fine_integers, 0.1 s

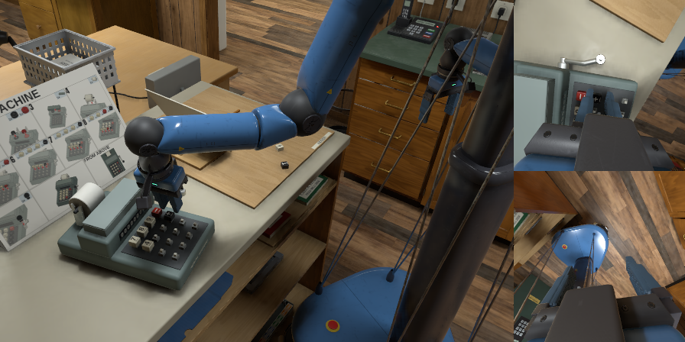R 210 -214 945, 0 0 -100, 0 -100 0, 94. L 185 620 941, 18 -19 -97, -74 -68 0, 23. Base. Camera -570 818 1636, 69 -38 -62, -46 -89 3
20986,-21402,94476,31396,17,-12,9400,18466,61986,94052,27600,-12143,3634,2323,0,0,0

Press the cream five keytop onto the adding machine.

21010,-21451,94445,31405,18,-13,9400,20148,58668,96427,27252,-13343,3543,3423,1,-9,-2
